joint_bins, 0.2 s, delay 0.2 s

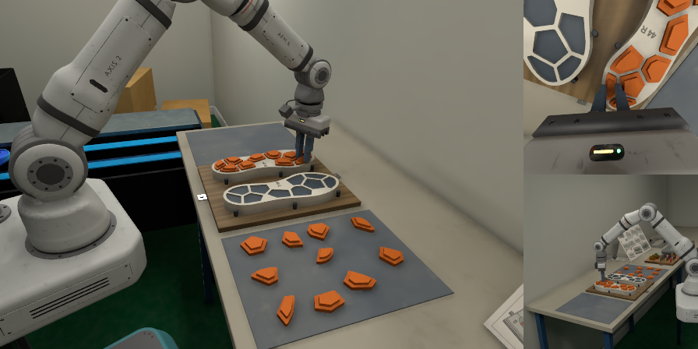R joints 8 36 93 1 52 -19, 628 -76 45, -2 1 -100, -19 98 2, 15. Torso joints 464. Base. Camera 27 -656 456, 54 68 -50, 79 -61 2

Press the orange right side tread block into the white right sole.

128 131 128 128 126 128 24 128 128 128 128
